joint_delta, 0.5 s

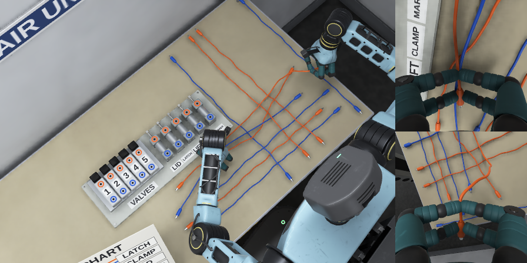R joints -23 67 31 108 90 -102 37, 353 -427 189, -3 31 -95, 89 -43 -17, 0, tips 19 -5 106, 19 5 108, -19 10 107, -19 -10 108. L joints 43 3 -63 73 39 -92 64, 450 -26 17, 0 -2 -100, -99 -12 0, 0, tips 19 3 108, 19 -9 107, -19 -11 107, -19 9 108. Torso joints 810. Base. Camera 133 336 1703, 24 -22 -94, -77 -64 -4

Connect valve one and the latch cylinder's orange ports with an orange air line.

Rt500511491i500484483m500484485r500518483 L500500500501500499501500t500489490i500516486m500517485r500482483 B500500500
